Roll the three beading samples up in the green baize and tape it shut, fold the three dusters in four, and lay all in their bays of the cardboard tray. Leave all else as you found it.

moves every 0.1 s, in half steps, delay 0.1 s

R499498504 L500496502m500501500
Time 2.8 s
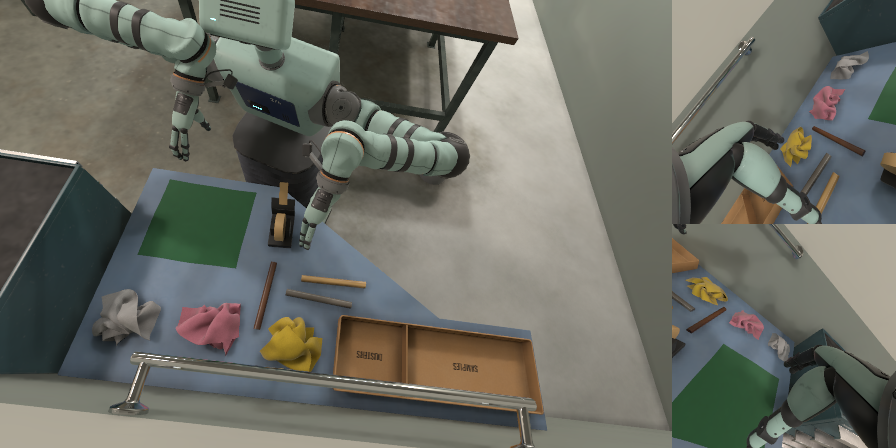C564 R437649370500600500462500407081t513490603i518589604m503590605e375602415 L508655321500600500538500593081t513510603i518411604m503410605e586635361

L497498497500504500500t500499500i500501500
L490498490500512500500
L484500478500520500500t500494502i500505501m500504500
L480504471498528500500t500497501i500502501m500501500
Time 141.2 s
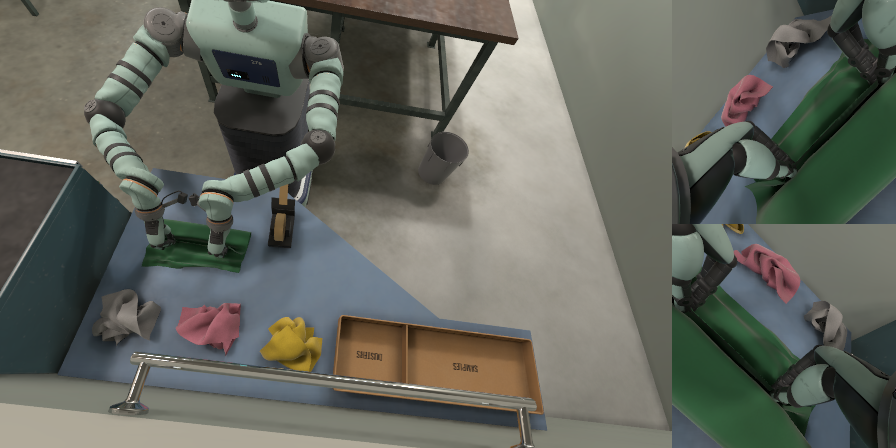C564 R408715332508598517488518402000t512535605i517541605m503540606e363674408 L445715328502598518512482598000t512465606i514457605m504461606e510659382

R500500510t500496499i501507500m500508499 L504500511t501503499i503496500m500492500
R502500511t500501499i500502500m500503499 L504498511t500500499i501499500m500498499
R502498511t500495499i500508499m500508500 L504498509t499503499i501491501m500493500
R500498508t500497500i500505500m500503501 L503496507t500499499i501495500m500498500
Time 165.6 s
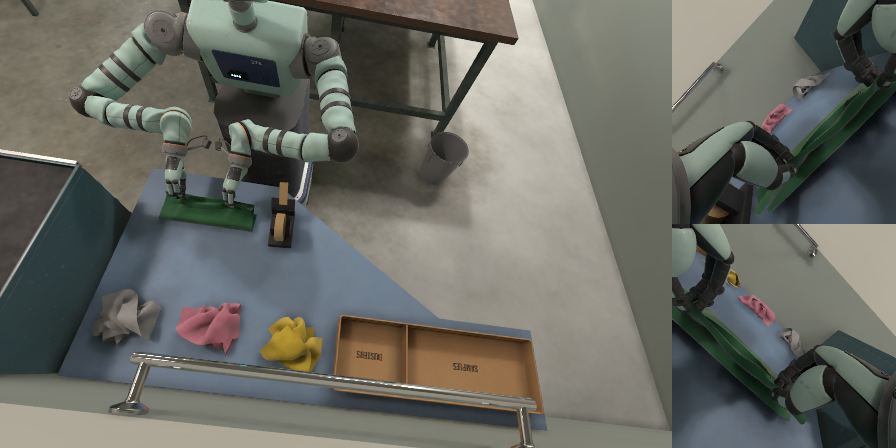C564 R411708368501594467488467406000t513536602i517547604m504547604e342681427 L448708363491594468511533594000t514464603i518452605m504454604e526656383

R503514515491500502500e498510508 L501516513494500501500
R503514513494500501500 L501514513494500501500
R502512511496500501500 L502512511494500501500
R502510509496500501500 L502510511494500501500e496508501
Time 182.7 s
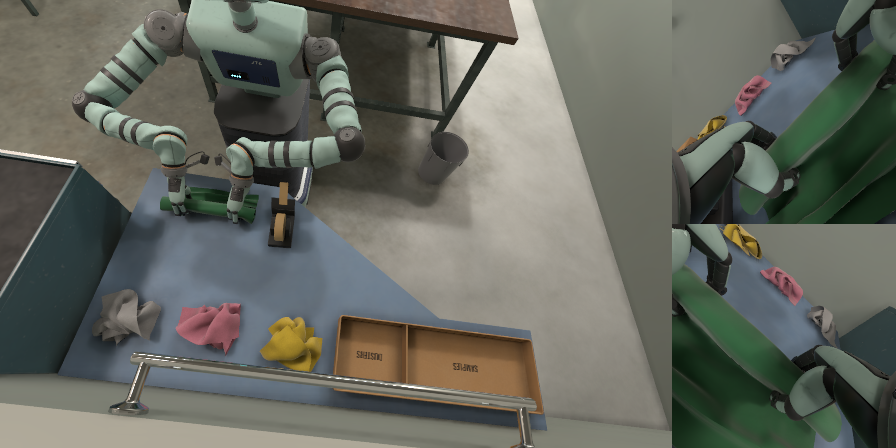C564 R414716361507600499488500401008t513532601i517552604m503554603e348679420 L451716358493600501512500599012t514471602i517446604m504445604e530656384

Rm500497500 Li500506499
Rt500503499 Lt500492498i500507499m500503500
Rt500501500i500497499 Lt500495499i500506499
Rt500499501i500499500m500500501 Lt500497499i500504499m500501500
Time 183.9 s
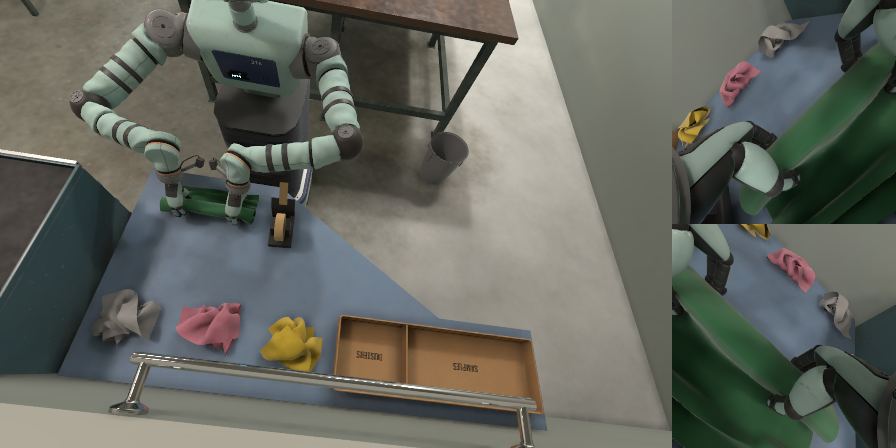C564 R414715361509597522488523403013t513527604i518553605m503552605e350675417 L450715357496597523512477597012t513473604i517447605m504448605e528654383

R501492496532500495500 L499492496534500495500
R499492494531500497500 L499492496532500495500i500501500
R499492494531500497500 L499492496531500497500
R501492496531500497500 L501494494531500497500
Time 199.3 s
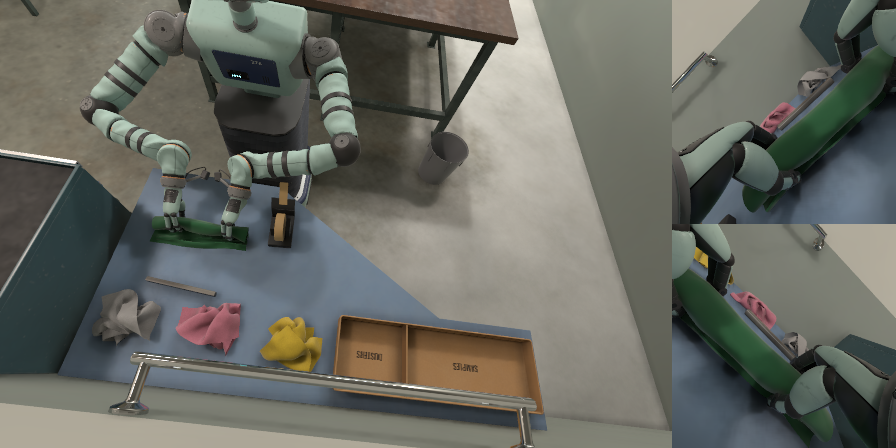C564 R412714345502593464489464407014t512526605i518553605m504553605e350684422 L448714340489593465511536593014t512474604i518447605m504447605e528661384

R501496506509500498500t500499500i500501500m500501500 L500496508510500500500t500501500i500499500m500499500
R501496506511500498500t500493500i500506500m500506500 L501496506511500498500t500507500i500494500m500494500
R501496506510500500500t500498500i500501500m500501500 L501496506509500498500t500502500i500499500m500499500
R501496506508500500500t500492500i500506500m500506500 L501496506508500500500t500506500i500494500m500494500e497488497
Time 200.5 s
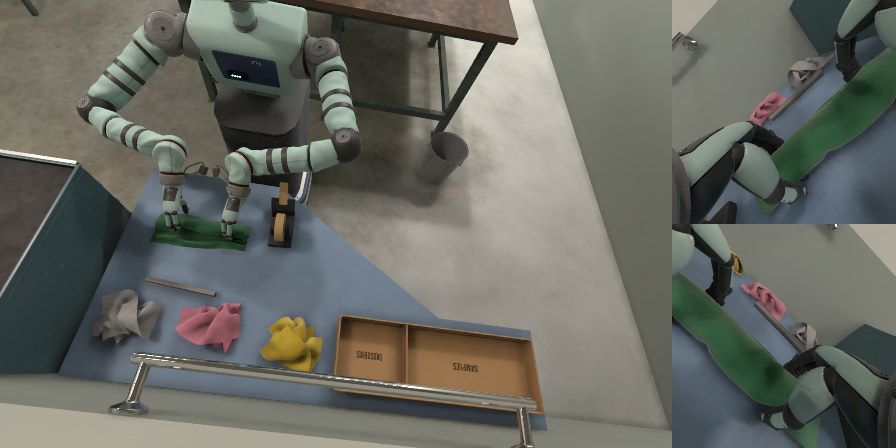C564 R413714349504598479488480403042t512511604i518566606m503567605e349681420 L449714344491598481512520597040t513487604i518434605m503434605e528657384

R501494506504500501500t500499500i500501500m500501500 L501494506504500499500t500501500i500499500m500499500
R501492504508500500500t500494500i500506500m500506500 L501492504507500497500t500506500i500494500m500494500
R502486502511500498500t500499500i500501500m500501500 L500486502511500498500t500502500i500499500m500499500
R500470500515500497500t500494500i500506500m500506500 L500470500516500500500t500507500i500494500m500494500
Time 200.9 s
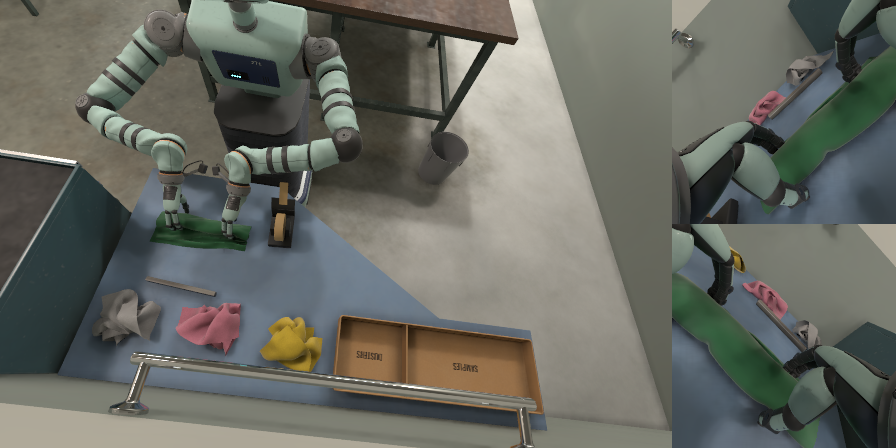C564 R413714350505598483488484402050t512508604i518570606m503571605e349680420 L449714345492598485512516598048t513491604i518430606m503430605e528656383

R500452498519500498500t500498500i500502500m500501500e507458477 L502454500519500498500t500502500i500499500m500499500
R502448500516500500500t500496500i500504500m500504500 L502450502517500498500t500505500i500496500m500495500
R501456504511500498500t500499500i500501500m500501500 L501454504511500498500t500502500i500499500m500498500
R501468506506500499500 L501466504506500499500
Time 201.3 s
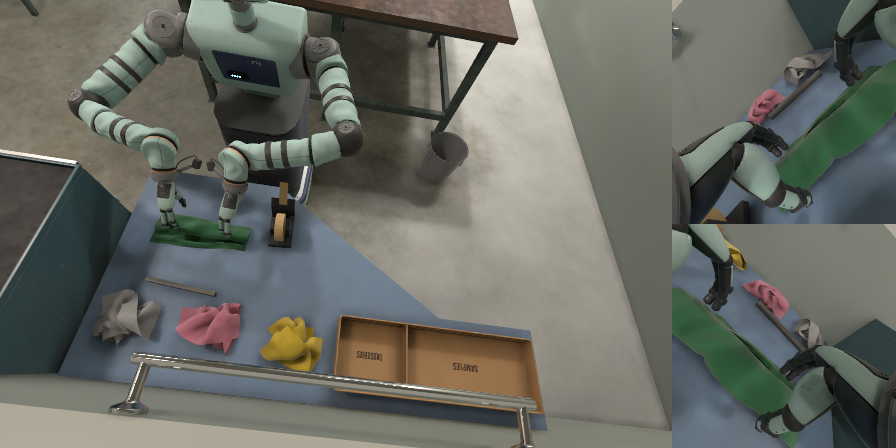C564 R413706350506600495488496401058t512504604i518575606m503575605e350672416 L449706345493600497512504599057t513496605i518426606m503426605e528649383

R501478506504500501500 L501478506
R501486504502500500500 L501488504502500500500
hold
hold
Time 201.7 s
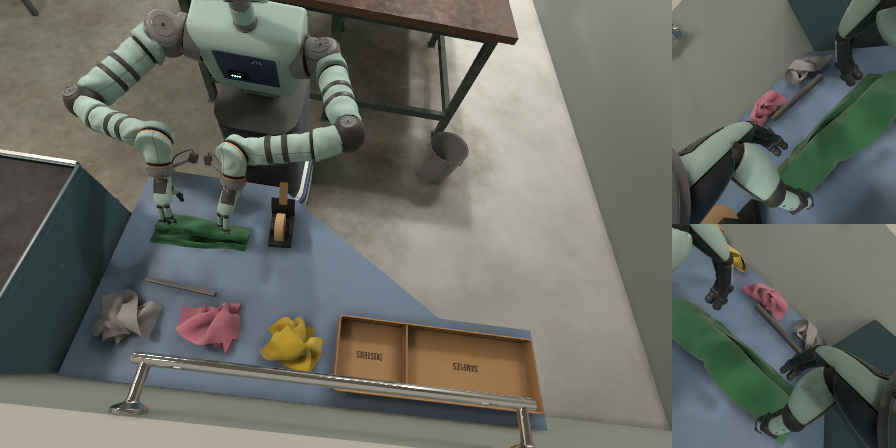C564 R413701351507600498488499401060t512503604i518576606m503576605e350669415 L449701346493600501512500599060t513497605i518425606m503424605e528646384

R497498495t501501500m500499500
R494498490t501503500
R491500486502500500500t501508500i500497500m500498500
R485500482502500502500t500504500m500495500
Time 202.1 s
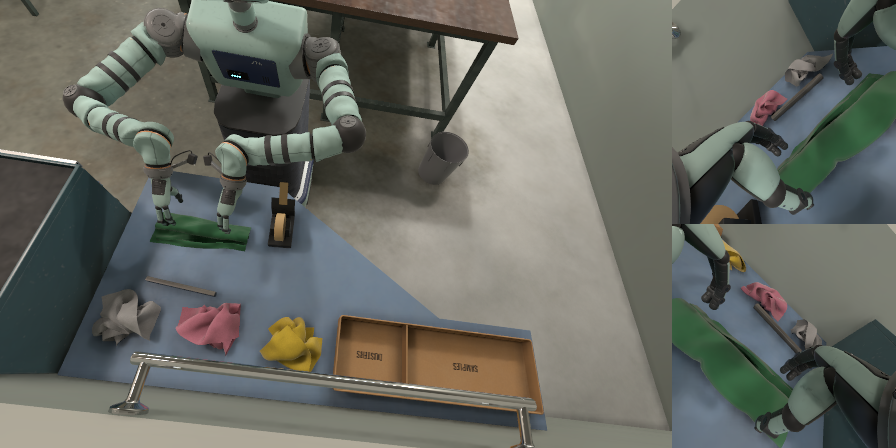C564 R412701349507600499488499401059t513504604i518576606m503575605e350669415 L449701346493600501512500599060t513497605i518425606m503424605e528646384

R484500480t500504500i500497500m500495500
R486502480t500504500i500497500m500495500
R485506482500500502500i500497500m500495500
R484506482t500504500i500494500m500495500
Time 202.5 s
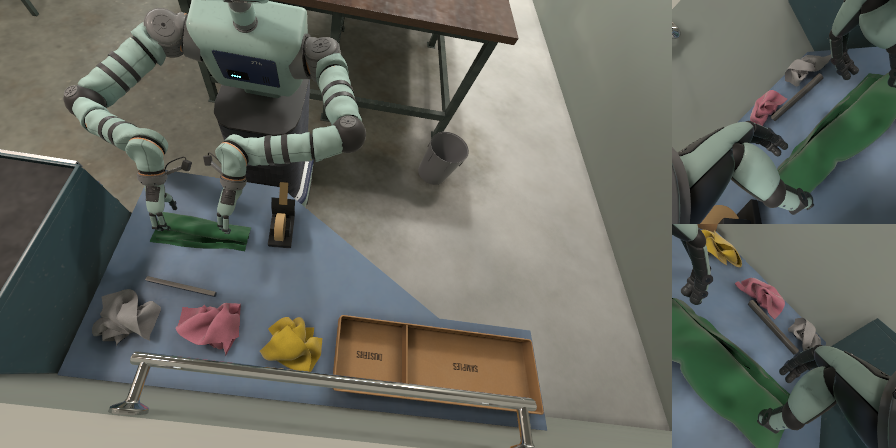C564 R409702345506600500488500401049t513510604i518572606m503570606e351669414 L449701346493600501512500599060t513497605i518425606m503424605e528646384

R485506482500500502500t500504500i500496500m500495500
R485508482i500496500m500494500
R485510482498500502500t499504500i500495500
R484510482t499504500i500495500m500494500
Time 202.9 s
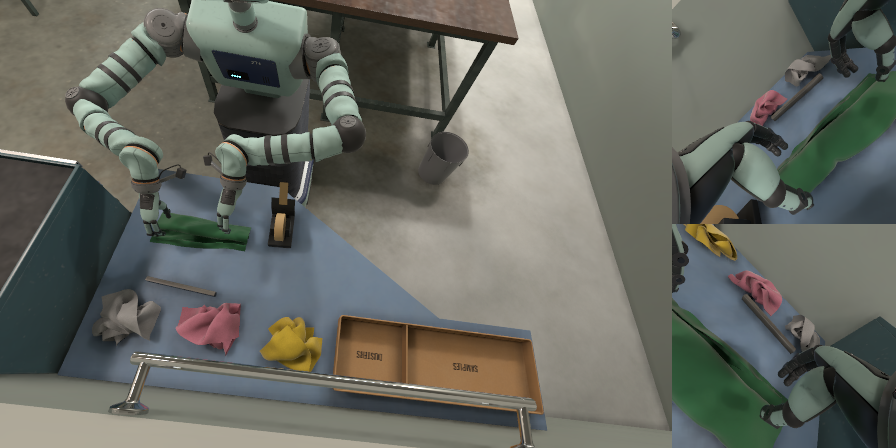C564 R405705340505600500488501401038t513514605i518567606m503564606e351670414 L449701346493600501512500599060t513497605i518425606m503424605e528646384

R482516482500500502500t500504500i500494500m500496500
R484522482t500504500i500494500m500496500
R489524487t500504500i500495500
R493522494t500503499i500497499m500498499
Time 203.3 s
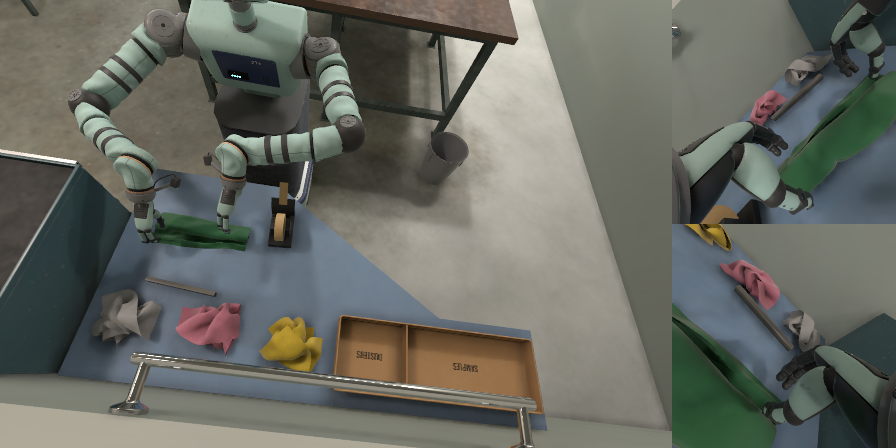C564 R401709336504600500488500401028t513519605i518560606m503558606e352672414 L449701346493600501512500599060t513497605i518425606m503424605e528646384

R498518500t501508498i500494498m500497499
R502516502t500501500i500499500m500501500
R502512502m500501501
R502506502m500501500
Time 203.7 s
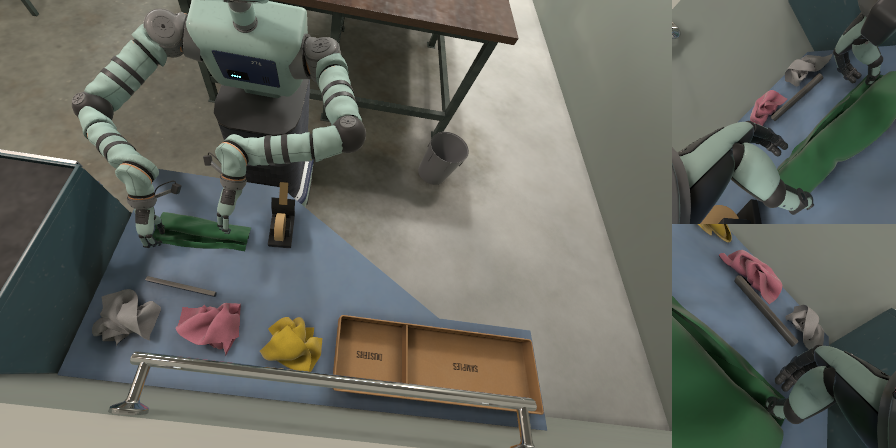C564 R400714335503600500488500401018t513524603i518554605m503555605e352675415 L449701346493600501512500599060t513497605i518425606m503424605e528646384

Ri500501500
hold
R500496502
hold
Rt500502500i500498500m500498500
Rt500504499m500499500
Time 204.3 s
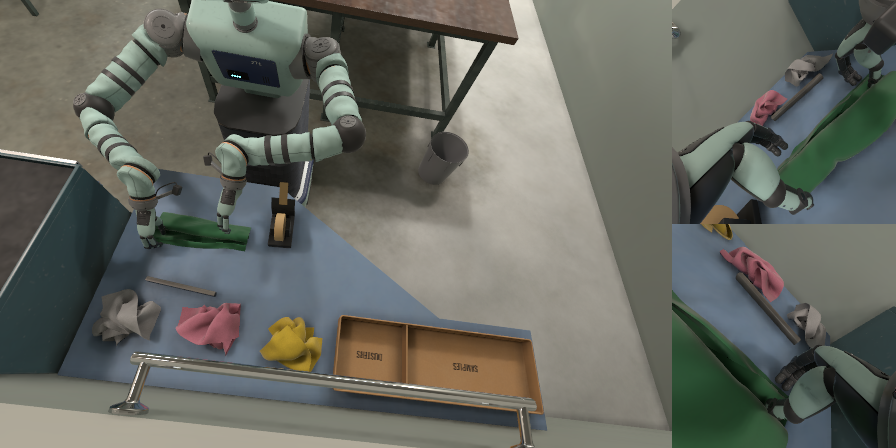C564 R400715334503600499488500401022t513522604i518557605m503556605e352676415 L449701346493600501512500599060t513497605i518425606m503424605e528646384

Rt500502500m500499500
Rt500503499i500498499
Rt500507499i500495499m500498500
Rt500500501i500499500m500499500
R501496504t500501500i500499500
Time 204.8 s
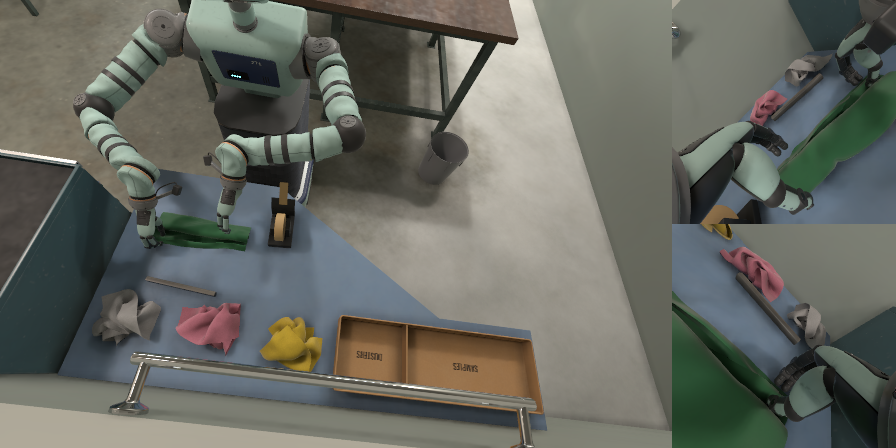C564 R400715334503600499488500401012t513528603i518552605m503554605e352676415 L449701346493600501512500599060t513497605i518425606m503424605e528646384

Rt500498501i500500501m500499501
Rt500502499i500499500m500499500
Rt500507498i500496499m500497499
Rt500500501i500499500m500499500
Rt500502500i500498500m500499500
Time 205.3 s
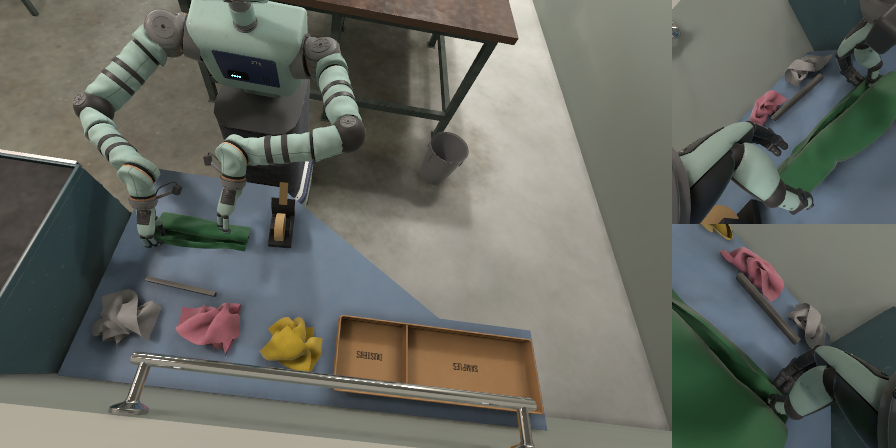C564 R400715335503600499488500401010t513529603i518551605m503553605e352676415 L449701346493600501512500599060t513497605i518425606m503424605e528646384

Rt501506498i500496499m500497499
Ri500495499
Rt501509497i500494498m500496499
R502498502
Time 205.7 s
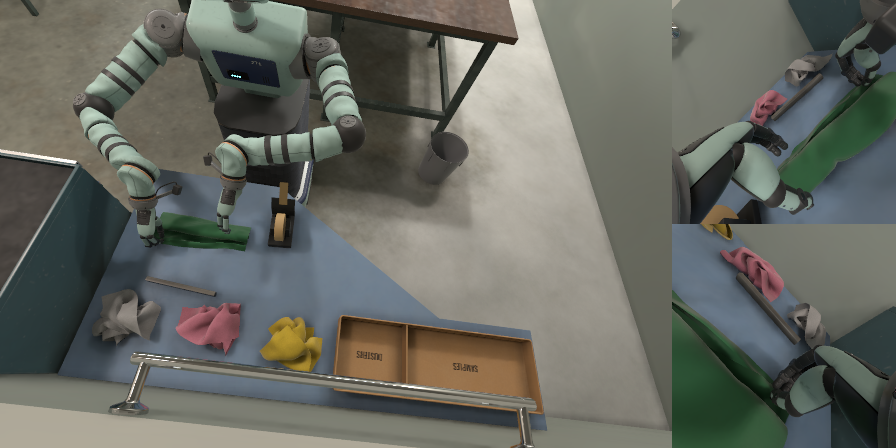C564 R400715335503600499488500401000t514535602i518546604m503549604e352676415 L449701346493600501512500599060t513497605i518425606m503424605e528646384

Ri499496499
Rt500505499m500498500
Ri500495498
Rt501505498i500495498
Rt501506498i500494498m500498500
hold
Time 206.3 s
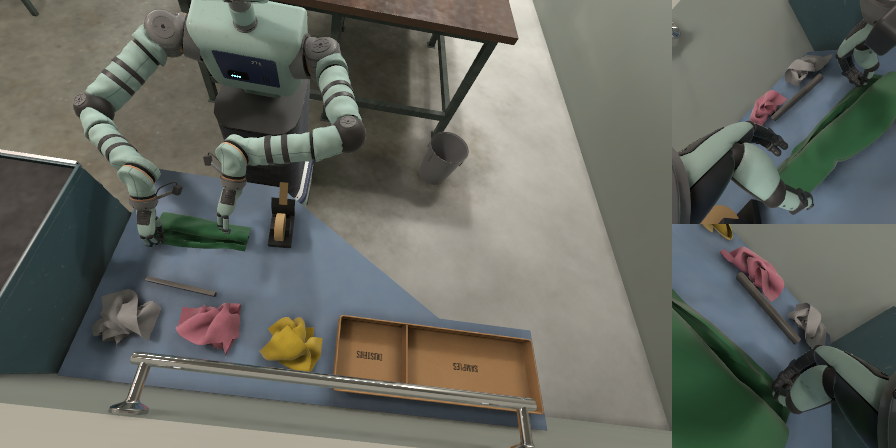C564 R400716335503600499488500401000t513538602i518545604m503546604e352676415 L449701346493600501512500599060t513497605i518425606m503424605e528646384

hold
R501486504t501506498i499493498
R501478506m500498500
R502470511m500498499
R503464515t501507497i500493497
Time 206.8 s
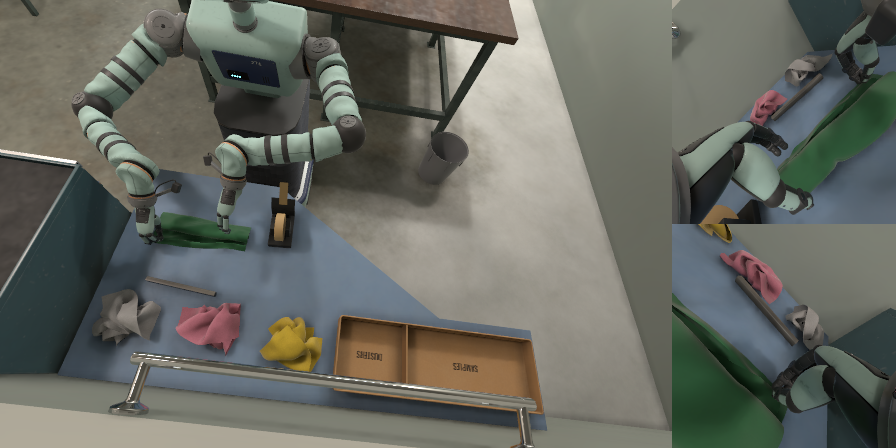C564 R400713335503600499488500401000t513538602i517545605m503544604e352675415 L449701346493600501512500599060t513497605i518425606m503424605e528646384

R502466517t500496502i501499500m500500501
R504478511t500498502i500497500m500498501
R501490504t500499502
Rt501501500i500498499m500499500
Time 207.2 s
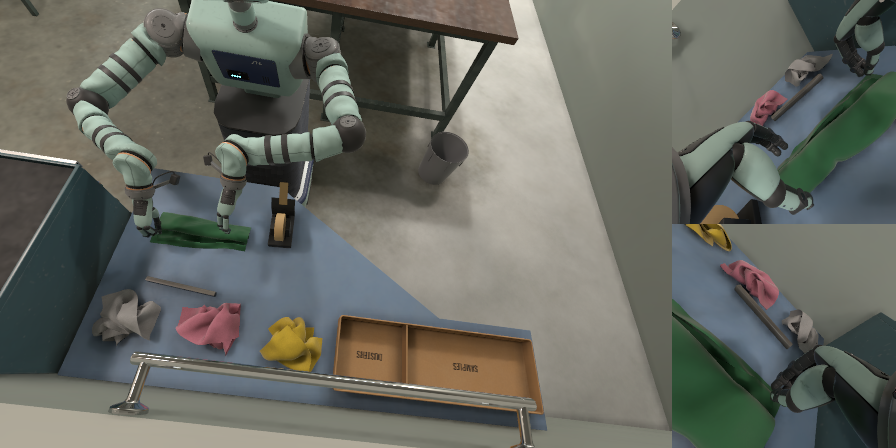C564 R401707338504600499488500401000t512535604i518544605m503543605e350672416 L449701346493600501512500599060t513497605i518425606m503424605e528646384

Rt501506498i500496498m500499499 Lt500499500m500501500
R499496504t501504499i500497499m500499500 L498496500t500497500i500501500
R498492508 L493496492500500498500t500499500i500499500
R495490513500500502500t500502499m500499500 L489498487499500496500
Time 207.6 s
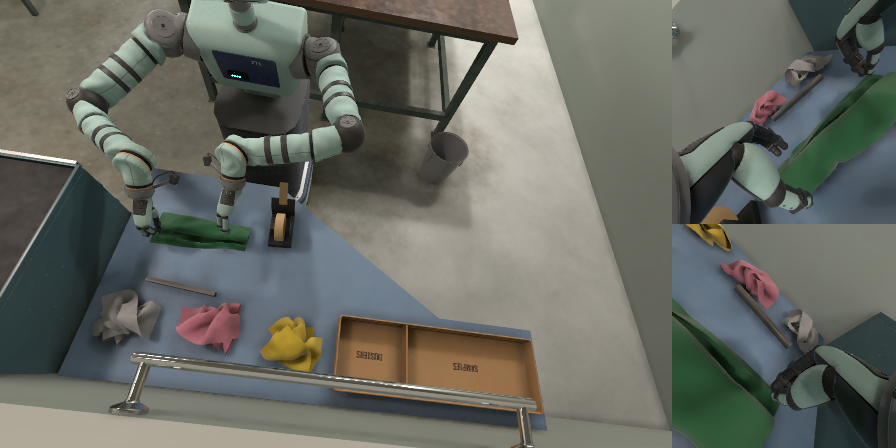C564 R400707338503600499488500401000t513536604i518544605m503543605e350672416 L449701346493600501512500599058t513496605i518425606m503425605e528646384

R491490514t500501500i500499500m500501500 L485498484499500496500t500495500i500502500m500502500
R491490514502500502500t500495500i500504500m500506500 L483498484499500496500t500497500m500503500
R490488516t500497500i500502500m500502500 L483498484499500496500t500496500i500505500m500505500
R492488517500500502500t500494500i500505500m500506500 L481500483499500496500t500496500m500505500
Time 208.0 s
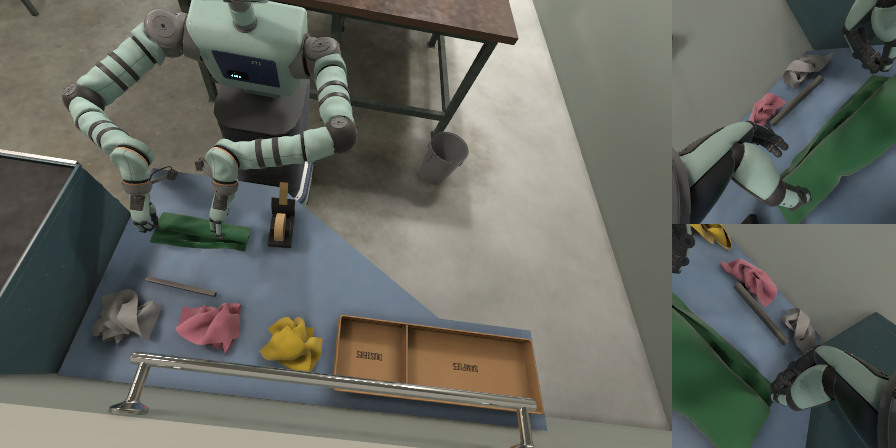C564 R398706341502600500488500401000t512534604i518545605m503545605e348671417 L445701342497600501512500599053t513493605i518427606m503427605e523647383

R492490517500500502500t500498500i500501500m500501500 L481500483t500496500i500505500m500505500
R490490516502500502500t500495500i500505500m500505500 L481500485498500498500t500496500i500504500m500505500
R490490516t500499500i500501500m500501500 L479502485498500498500t500496500i500505500m500505500
R490488518t500495500i500505500m500505500 L474506486t500496500i500505500m500505500
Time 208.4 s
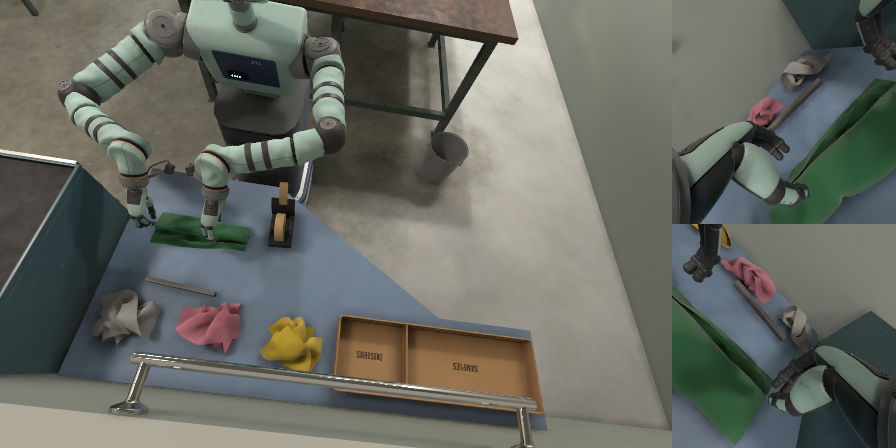C564 R396704344500600500488500401007t512529604i518549605m503549605e345669419 L440702338500600501512499599043t513488605i518432606m503433605e516648382

R489488520t500499500i500501500m500501500 L471508485t500496500i500505500m500505500
R489488520t501495500i500505500m500505500 L470510487t500496500i500506500m500505500
R488490518t501499500i500501500m500501500 L472514488t500495500i500506500m500505500
R490490516t500495500i500505500m500505500 L474516488i500506500m500505500
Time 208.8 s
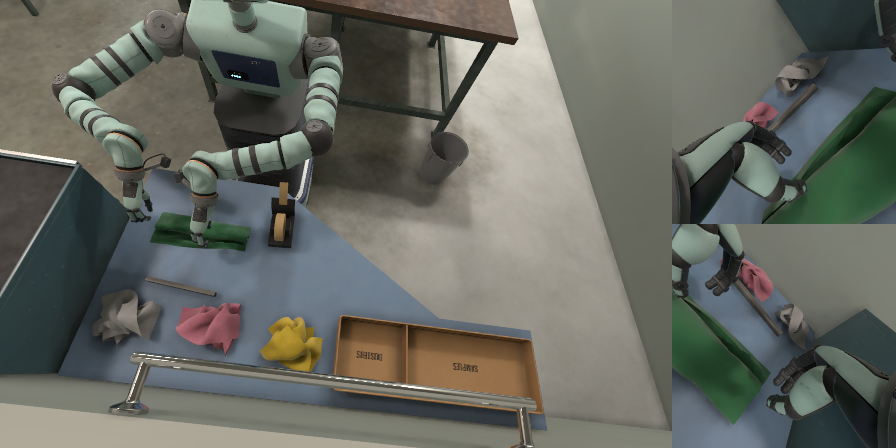C564 R393702348500600500488500401014t513526604i518553605m503553605e342668422 L434705334500600501512499599032t513484605i518439606m503440605e508650382

R490490516t500499500i500501500m500501500 L479518491t500496500i500506500m500505500
R495492515t500494500i500506500m500506500 L487518495t500496500i500505500m500505500
R495492511t500499500i500501500m500501500 L494518501t500495500m500503500
R498492510t500494500i500506500m500506500 L502518502t500499500m500501500
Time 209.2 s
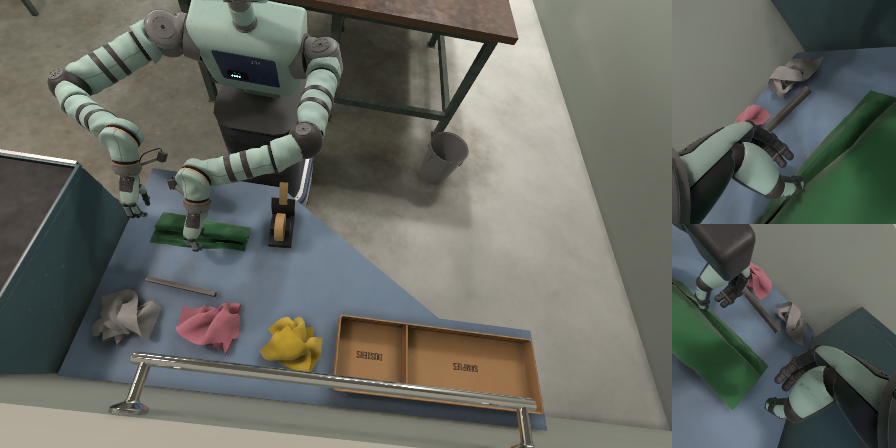C564 R391701351500600500488500401022t513522604i518557605m503557605e339666425 L429710332500600501512499599021t513479605i518446606m503446605e502654383

R498494508t500499500i500501500m500501500 L502520500t500495499i500504499m500502499
R499494506t500494500i500506500m500506500 L502518502t500498500i500500499m500500499
L502512502i500499500m500499500
R501496504 L502504502m500499500
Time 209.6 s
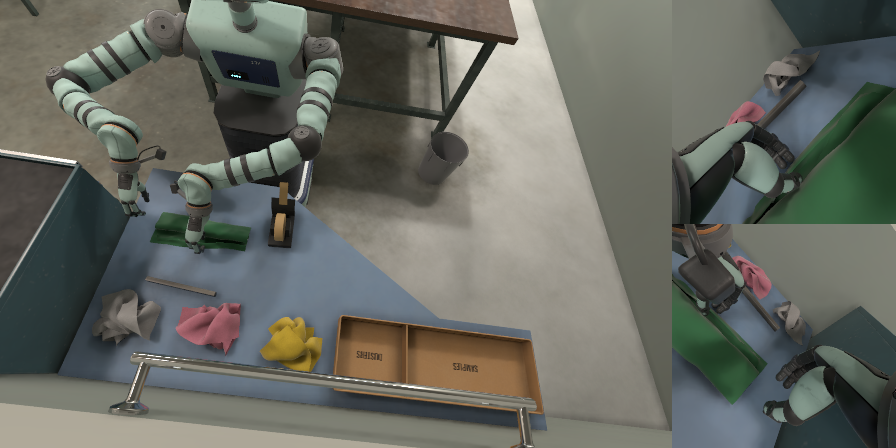C564 R390700352500600500488500401031t512518604i518561605m503561605e338666426 L429715332500600500512500599015t513475604i518448605m503447605e501657383

hold
L503496503
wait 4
L504496501
hold
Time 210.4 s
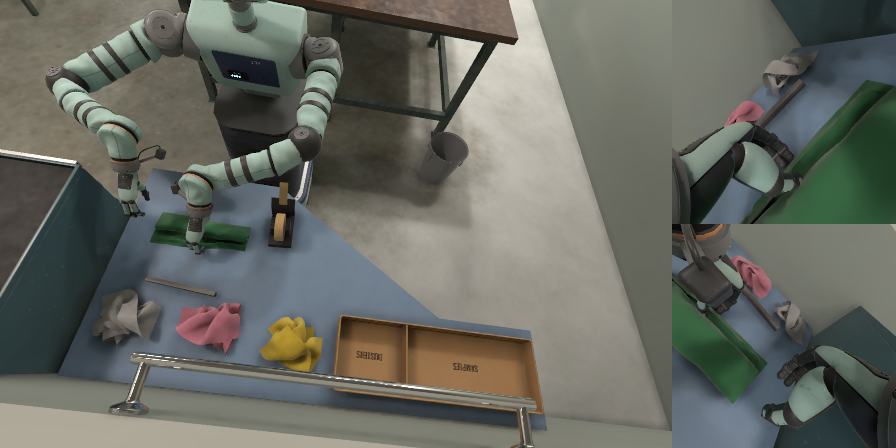C564 R390701353500600500488500401036t512515604i518564605m503564605e338666426 L429715332500600500512500599017t513476605i518446605m503446605e501657383

hold
hold
L503498503
L503500503
L502502502
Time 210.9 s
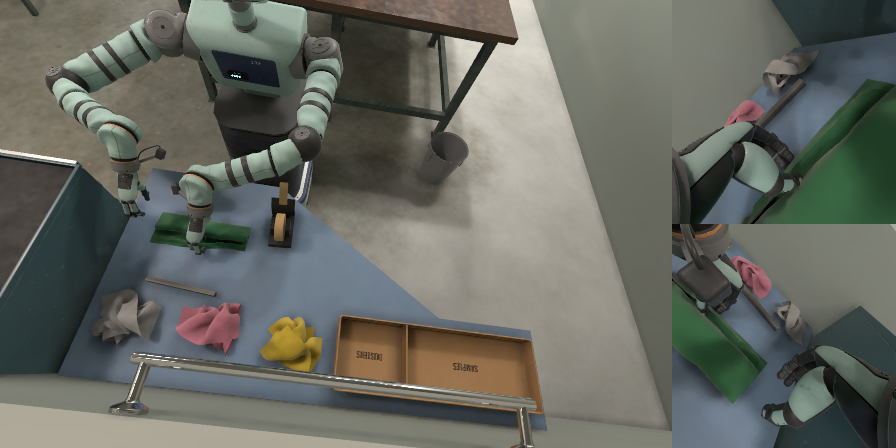C564 R390701353500600500488500401036t512515604i518564605m503564605e338666426 L429715332500600500512500599017t513476605i518446605m503446605e501658383

L502502502
L502502502
Lt500498500i500502500
L503502503t500496499i500503499
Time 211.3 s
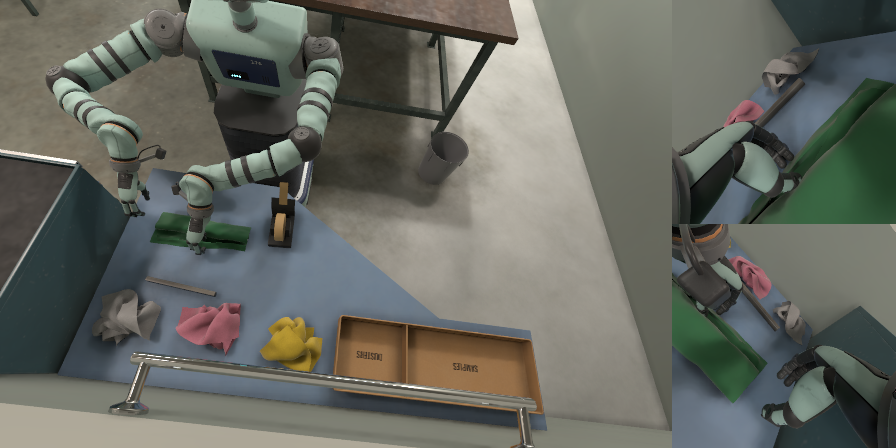C564 R390700353500600500488500401036t512515604i518564605m503564605e338666426 L429716332500600500512500599016t513475605i518446605m503446605e501658383

L503502505t501491498i500506499m500502500
Lt501487496i499508497m500504499
L503500505t501488496
L503500507i500505498m500503499
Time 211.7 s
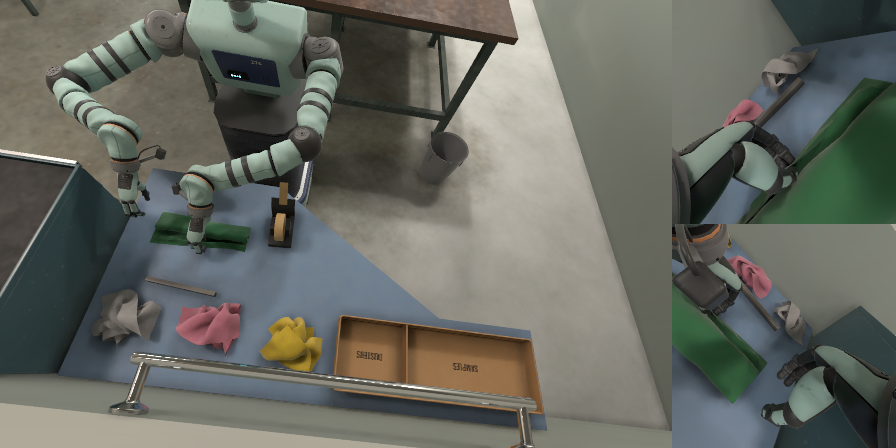C564 R390701353500600500488500401036t512515604i518564605m503564605e338666426 L429716332500600500512500599002t513466602i517453604m503449604e501658383

L503500507
L503500507i500504499
L503500507
Lt501495499m500501500
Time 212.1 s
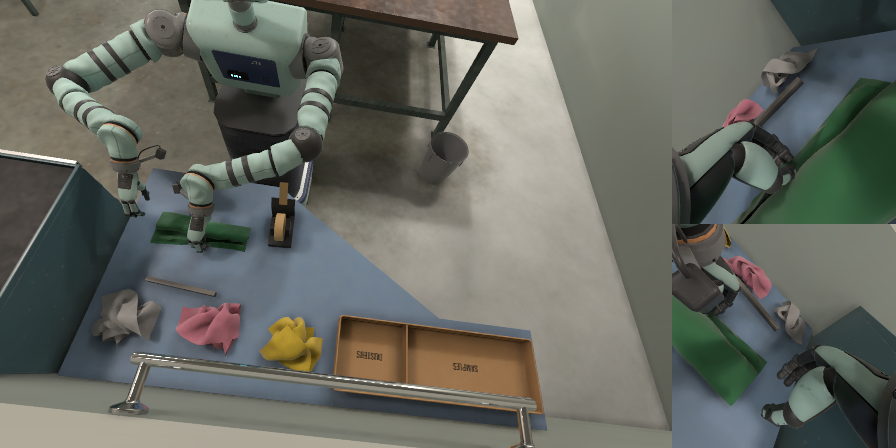C564 R390700353500600500488500401036t512515604i518564605m503564605e338666426 L429716333500600500512500599000t513465602i518453604m503451604e502658383

L503502505
Lt501494498i500505499
Lt501494498i500506498m500501500
hold
Lm500502500
Li499506498
Lt501493498
hold
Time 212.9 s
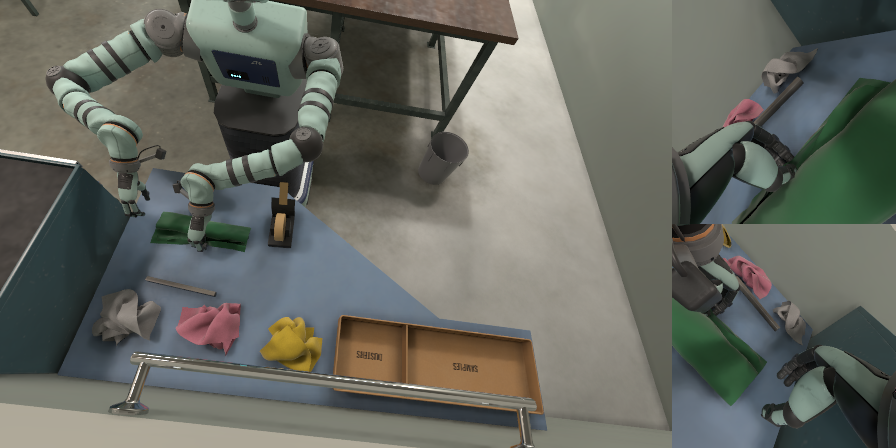C564 R390701353500600500488500401036t512515604i518564605m503564605e338666426 L429716333500600500512500599000t513464602i518452604m503453604e502658383

L502500502i499507498
L502496502
L502490502t501493497m500502499
L502480502t501492497i500508497
L501472504
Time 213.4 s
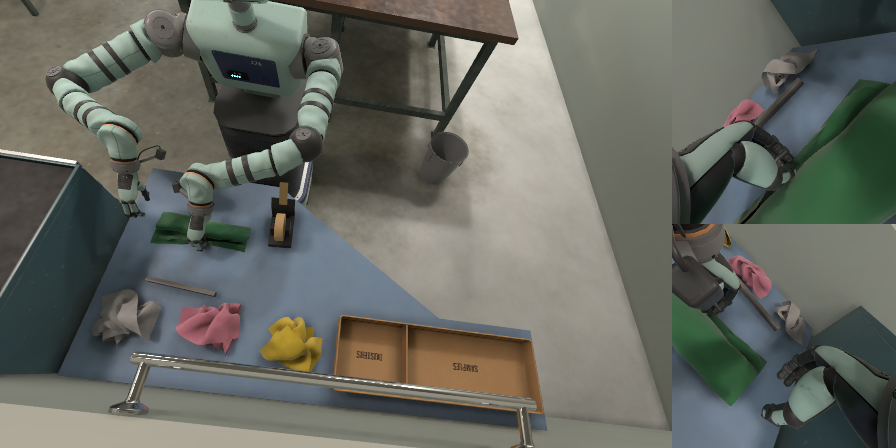C564 R390701353500600500488500401036t512515604i518564605m503564605e338666426 L429715333500600500512500599000t513464603i517453605m503453604e502658383

L503470505
L503468505500500498500
L503466507
L504464509
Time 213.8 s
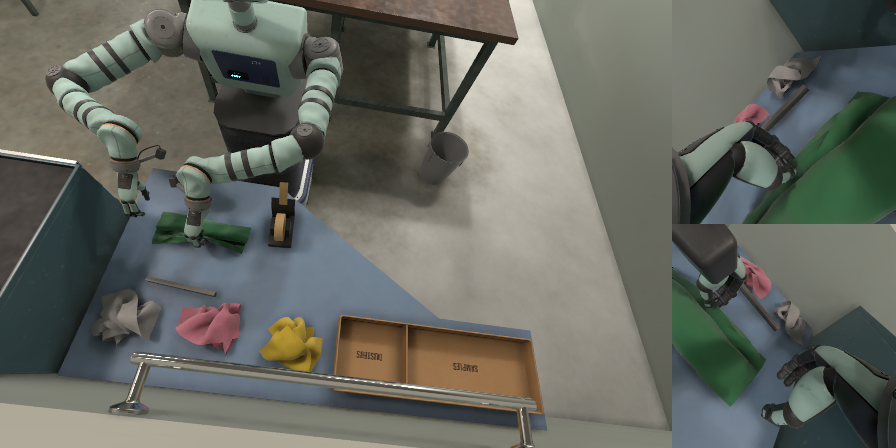C564 R390700353500600500488500401036t512515604i518564605m503564605e338666426 L429709334501600500512500599000t513464603i518453605m503453604e503655383

L503460513
L503464513
L504470511
L503482507
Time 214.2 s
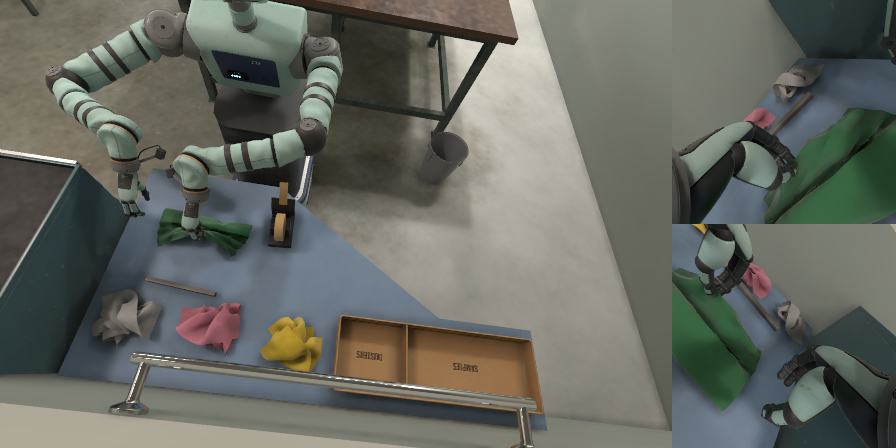C564 R390700353500600500488500401036t512515604i518564605m503564605e338666426 L430702336501600500512500599000t513464603i518453605m503453604e504650382

L501492504
L502496502
hold
hold
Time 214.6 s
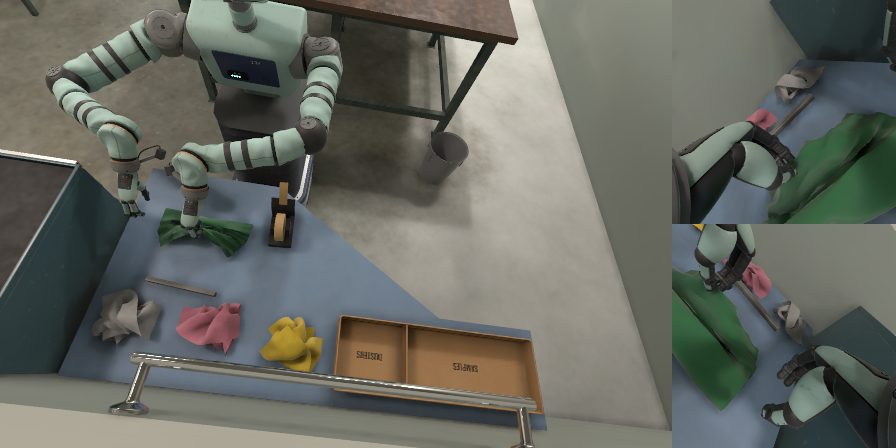C564 R390701353500600500488500401036t512515604i518564605m503564605e338666426 L430700337501600500512500599000t513464603i518453605m503453604e504649382

hold
hold
hold
hold
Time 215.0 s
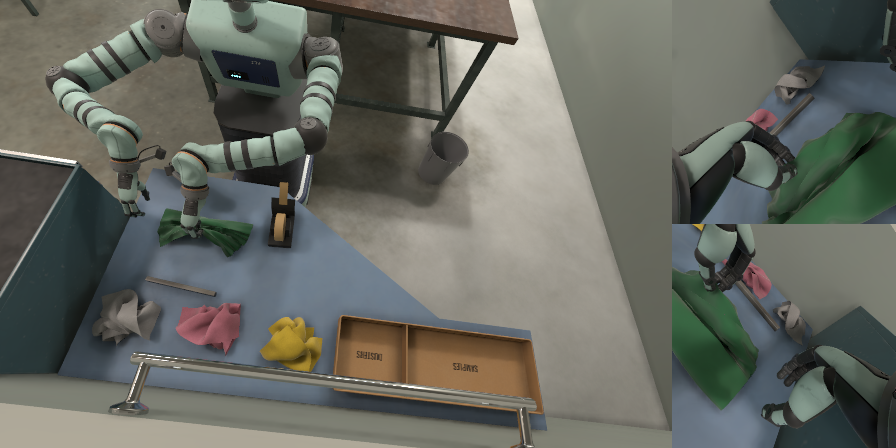C564 R390700353500600500488500401036t512515604i518564605m503564605e338666426 L430700337501600500512500599000t513464603i518453605m503453604e504649382

hold
hold
hold
hold
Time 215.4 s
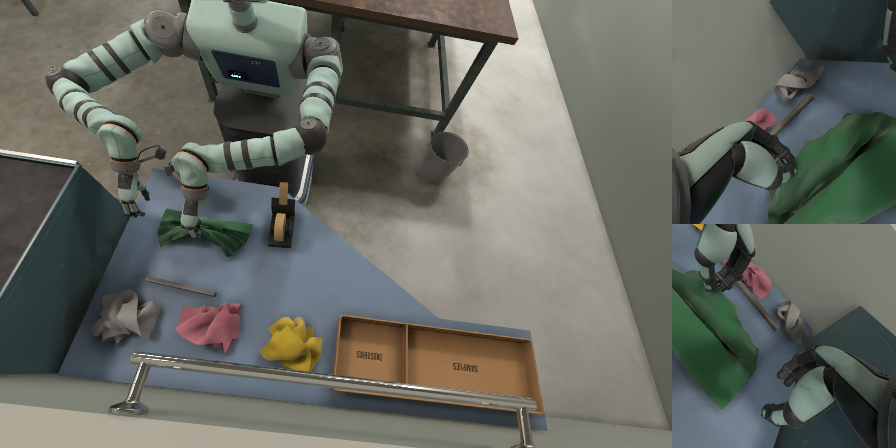C564 R390701353500600500488500401036t512515604i518564605m503564605e338666426 L430700337501600500512499599000t513464603i518453605m503453604e504649382

hold
hold
hold
hold
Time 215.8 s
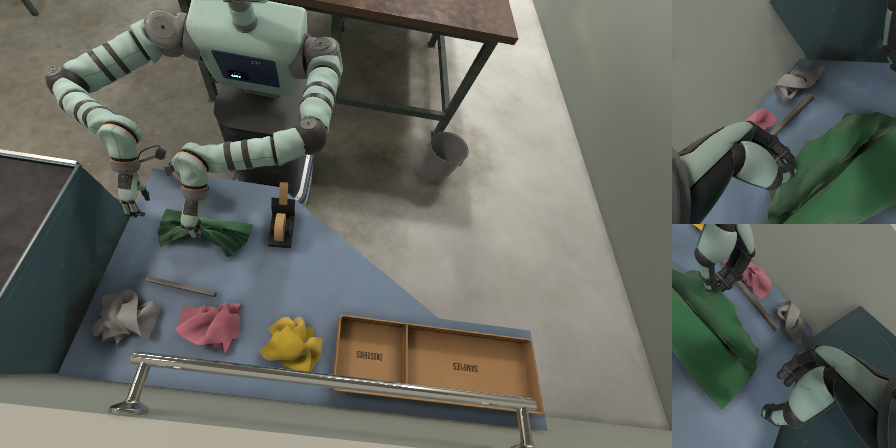C564 R390701353500600500488500401036t512515604i518564605m503564605e338666426 L430700337501600500512499599000t513464603i518453605m503453604e504649382

hold
hold
hold
hold
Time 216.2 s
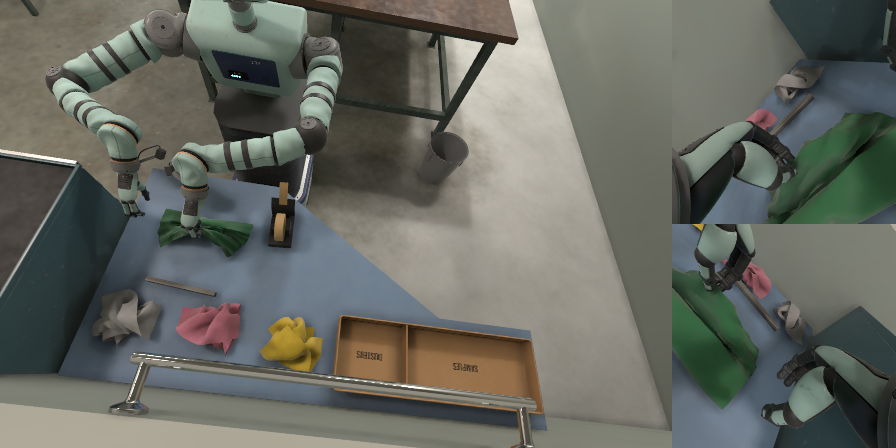C564 R390701353500600500488500401036t512515604i518564605m503564605e338666426 L430700337501600500512499599000t513464603i518453605m503453604e504649382

hold
hold
hold
hold
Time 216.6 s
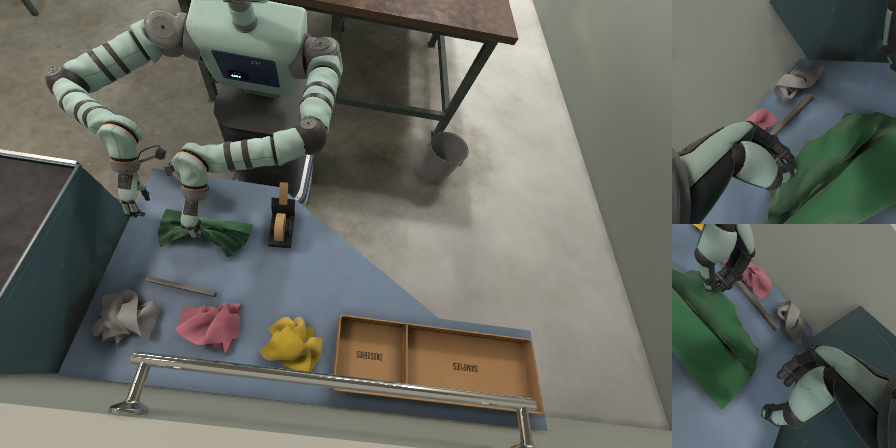C564 R390701353500600500488500401036t512515604i518564605m503564605e338666426 L430700337501600500512499599000t513464603i518453605m503453604e504649382

hold
hold
hold
hold
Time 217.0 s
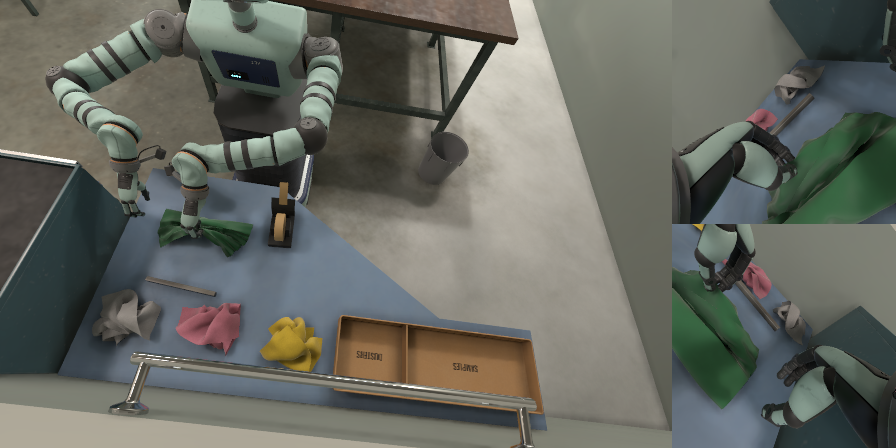C564 R390701353500600500488500401036t512515604i518564605m503564605e338666426 L430700337501600500512499599000t513464603i518453605m503453604e504649382

hold
hold
hold
hold
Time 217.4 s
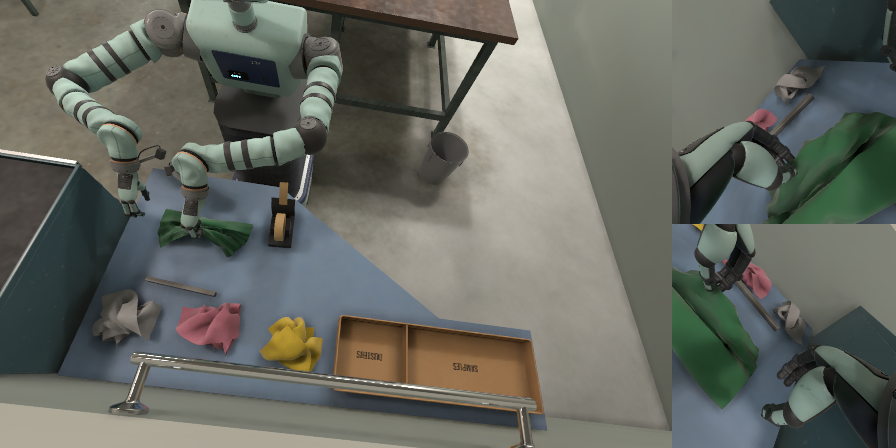C564 R390701353500600500488500401036t512515604i518564605m503564605e338666426 L430700337501600500512499599000t513464603i518453605m503453604e504649382

hold
hold
hold
hold
